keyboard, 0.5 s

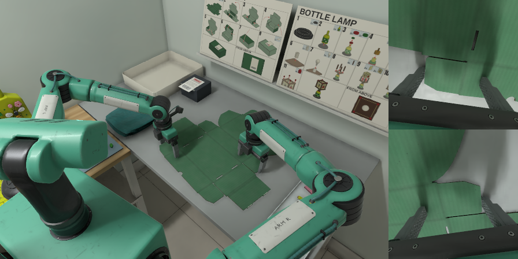R 176 822 704, -4 100 4, 60 6 -80, 101. L -149 822 792, 5 100 -3, 60 -6 -80, 101. Base. Camera 837, -4 67 74, 100 5 0

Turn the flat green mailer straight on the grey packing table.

R> d4 r3 w14 q6 x1 L> a8 r3 s17 q6 x1
